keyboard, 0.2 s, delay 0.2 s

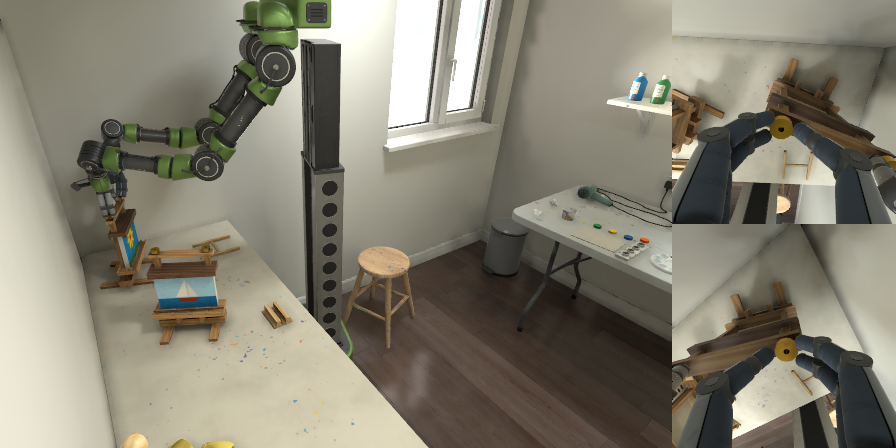R -812 649 1419, -1 100 0, -6 0 100, 23, tips 0 -20 145, 12 20 147, -12 20 146. L -781 649 1279, 0 100 -1, -51 1 86, 21, tips 0 19 145, 12 -19 147, -12 -21 147. Base. Camera 955, 1 47 88, 100 -1 0

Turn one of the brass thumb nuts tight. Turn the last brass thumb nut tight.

R> f2 w1 q17 L> d1 f1 s2 q17
